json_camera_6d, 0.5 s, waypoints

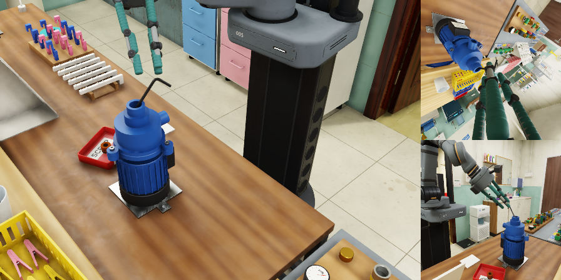R -114 -144 848, 20 98 -10, 97 -18 13, 34. Base. Camera 732, 1 -77 -64
{"arm": {"position": [-0.114, -0.144, 0.848], "rotation": [-0.106, 0.122, 0.987, 0.975, -0.183, 0.127], "gripper": 0.034}, "base": [0.000, 0.000, 0.000]}

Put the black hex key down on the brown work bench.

{"arm": {"position": [-0.142, -0.125, 0.873], "rotation": [0.236, 0.574, 0.784, 0.849, -0.514, 0.120], "gripper": 0.034}, "base": [0.000, 0.000, 0.000]}
